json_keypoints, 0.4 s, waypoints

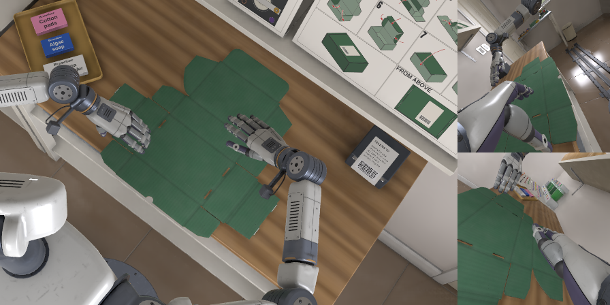R 584 -140 926, 4 20 -98, 20 96 21, 29, tips 59 102 74, 26 142 99, 5 151 104, -17 141 102, -38 118 91. L 406 142 926, 5 -20 -98, -20 96 -21, 96, tips 15 12 123, 21 -106 124, 4 -106 125, -13 -107 122, -28 -104 102. Base. Camera 64 -320 2385, 31 15 -94, 60 -80 7
{"right": {"points": [578.9, -164.1, 1043.6, 579.0, -163.4, 921.1, 588.9, -116.3, 931.3], "thumb": [58.6, 102.2, 74.1], "index": [26.3, 141.8, 99.3], "middle": [4.5, 151.0, 104.4], "ring": [-17.1, 140.9, 101.9], "little": [-38.2, 117.9, 91.3]}, "left": {"points": [400.9, 166.2, 1042.9, 394.6, 197.1, 913.4, 418.1, 86.2, 937.8], "thumb": [15.0, 12.5, 122.9], "index": [21.1, -105.7, 124.2], "middle": [4.0, -106.2, 125.3], "ring": [-12.6, -106.9, 121.5], "little": [-28.1, -104.4, 102.2]}, "base": [0.0, 0.0, 0.000]}

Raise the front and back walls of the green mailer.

{"right": {"points": [578.9, -164.1, 1043.5, 579.0, -163.4, 921.0, 589.0, -116.3, 931.2], "thumb": [55.8, 104.5, 73.1], "index": [27.0, 144.2, 96.1], "middle": [4.8, 153.3, 102.1], "ring": [-17.3, 144.6, 97.9], "little": [-40.2, 122.9, 85.3]}, "left": {"points": [400.9, 166.2, 1042.9, 395.8, 191.5, 914.6, 416.9, 91.8, 936.5], "thumb": [14.9, 11.9, 123.4], "index": [17.1, -105.7, 124.2], "middle": [4.0, -59.1, 110.3], "ring": [-12.6, -68.9, 117.6], "little": [-26.1, -84.4, 109.2]}, "base": [0.1, -0.1, 0.000]}
